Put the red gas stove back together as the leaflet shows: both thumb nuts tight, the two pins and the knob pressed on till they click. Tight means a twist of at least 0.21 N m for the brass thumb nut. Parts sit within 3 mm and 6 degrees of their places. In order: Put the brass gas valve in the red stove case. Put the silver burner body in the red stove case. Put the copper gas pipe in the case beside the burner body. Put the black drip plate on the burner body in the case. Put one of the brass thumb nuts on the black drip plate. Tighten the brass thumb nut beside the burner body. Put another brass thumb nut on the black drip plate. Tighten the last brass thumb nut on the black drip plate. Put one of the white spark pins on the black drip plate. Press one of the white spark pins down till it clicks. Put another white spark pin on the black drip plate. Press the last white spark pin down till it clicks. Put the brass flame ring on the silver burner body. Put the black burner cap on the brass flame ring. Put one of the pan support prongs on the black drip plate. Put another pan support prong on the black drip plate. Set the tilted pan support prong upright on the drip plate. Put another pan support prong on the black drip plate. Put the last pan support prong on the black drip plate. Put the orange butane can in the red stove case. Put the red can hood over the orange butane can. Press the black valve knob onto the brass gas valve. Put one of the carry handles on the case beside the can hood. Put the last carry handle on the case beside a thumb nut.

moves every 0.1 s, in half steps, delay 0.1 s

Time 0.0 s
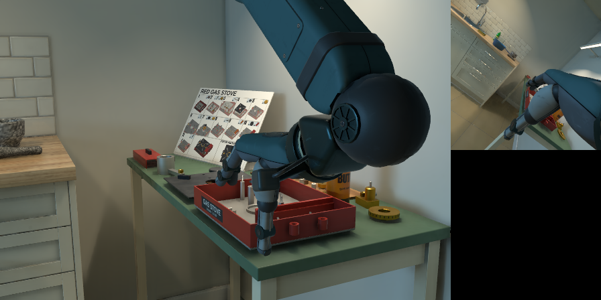C511 R504542382476588540463453581096t515488623i521606624m504606625e502446395

hold
Rm500498500
Ri498500500m500481499
Ri496500500m500456485
Ri495500500m501445462
Rm502460457
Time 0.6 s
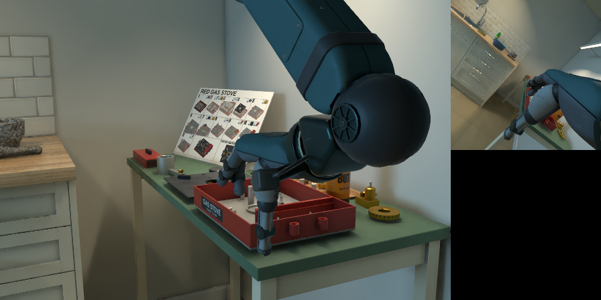C511 R504542382476588540463453581080t515488623i517606624m504561609e502446395

Ri498500500m502483469
Rm501496487
Rm500499494
Rt500501500i500499500m500500496
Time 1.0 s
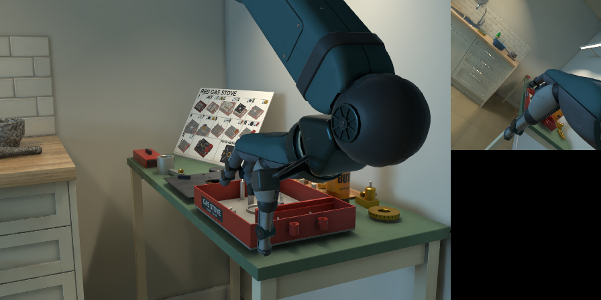C511 R504542382476588540463453581072t515488623i516605624m506544578e502446395

R511500512498506499500t500512501i500489501
R526500529497514497500t500514501i500488501m500500498
R543498550495522496500t500514501i500485501
R559498563491528495500t500513500i500486500
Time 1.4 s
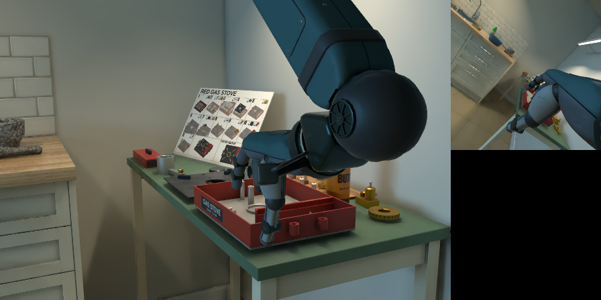C511 R508542386480589540469455584054t515500624i516594625m506544575e506444398

R570498569489532494500t500513500i500487500
R578498571489532494500t500513500i500489500
R583498569489532496500t500505500i500495500
R588498566489530496500t501516498i501484498m500500497
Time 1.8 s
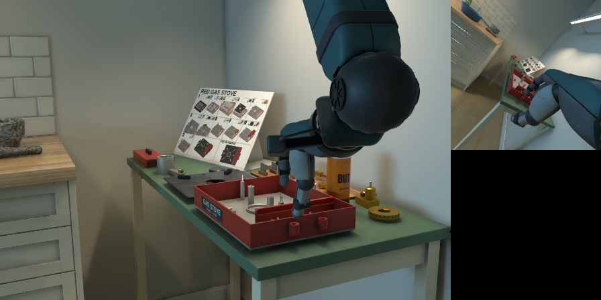C511 R526542403493593535491464593030t515515624i516577625m506544574e530428405

R591498563489530496500t500502500i500498500m501500500
R594498560489528496500t500503500i500496500m500500501
R597498557490526499500t500496501i499506501
R599498553490526499500t500498500
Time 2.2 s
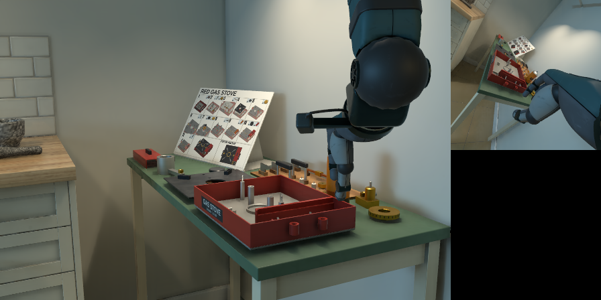C511 R546543416502596528510472595023t515520624i516572625m506544574e549417404

R600498547490524499500
R604496544490524499500
R605498540489522501500
R607498534489522501500
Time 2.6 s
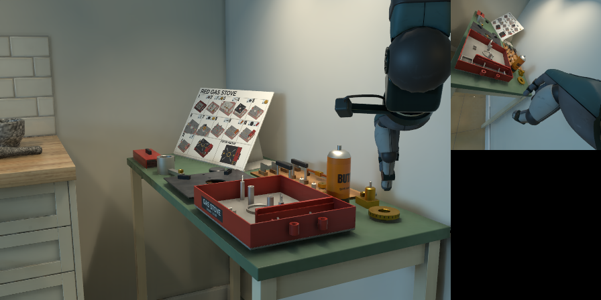C511 R567542426506598520527480594026t515519624i515575626m506544574e563409399

R606498530489520501500
R603498527491518501500
R588498520493516502500
R567498513494512500500
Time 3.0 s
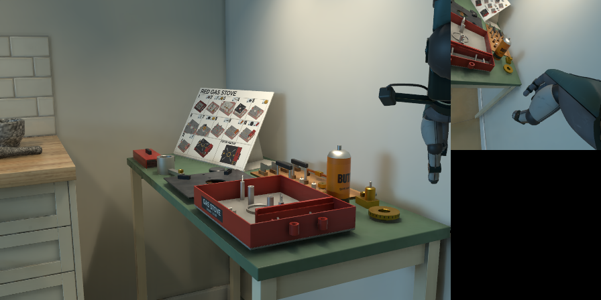C511 R588542432506599512541486590026t515519624i515575626m506544574e575406394

R542498507
R518500504498502499500
hold
R501500498
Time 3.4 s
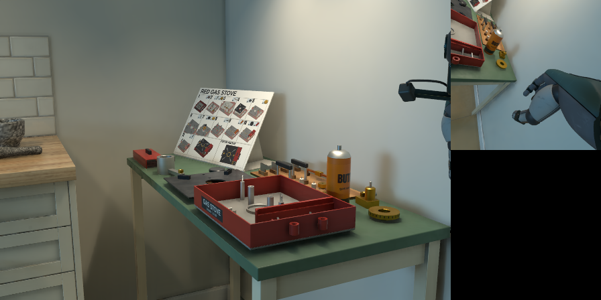C511 R594542434507599510543488590026t515519624i515575626m506544574e577406393

hold
B503500502
B512500505
B524500511
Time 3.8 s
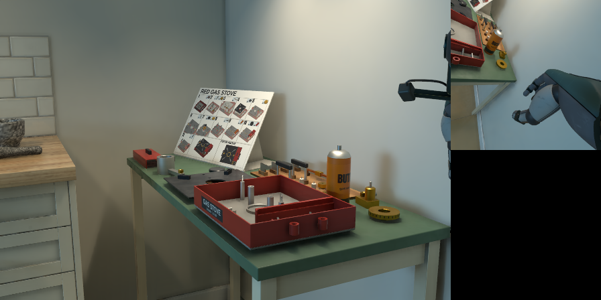C511 R593542434507599510543488590026t515519624i515575626m506544574e577406393

B536501516
B546501522
B554501524
R499500502 B559501526
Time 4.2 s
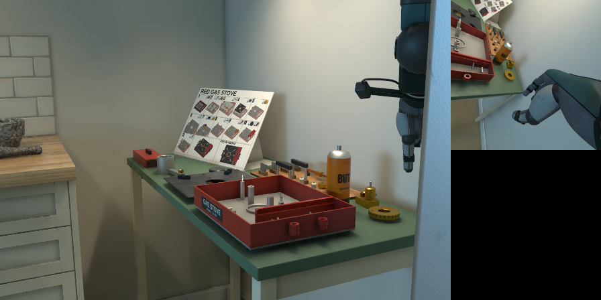C511 R575542455506599510537488592026t515519624i515575626m506544574e562406413

B563502529
B565502530
B564502528
B560502527
